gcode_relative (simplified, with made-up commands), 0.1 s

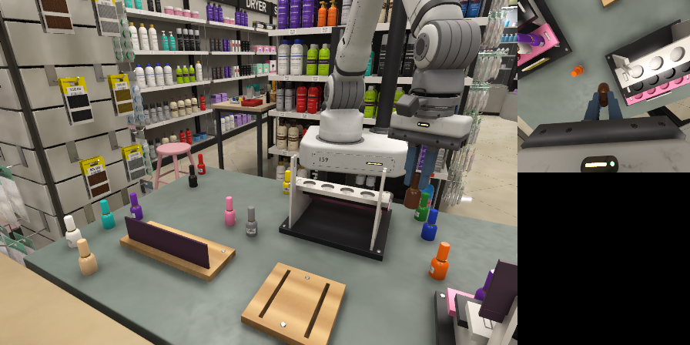R 534 148 153, 0 0 -100, -51 -86 0, 14. Base. Camera 1072 13 366, -88 -27 -38, -29 96 -1

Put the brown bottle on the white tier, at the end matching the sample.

G91 G1 X-0.5 Y-7.0 Z7.6 A0.0 B0.0 C7.7 S0.1
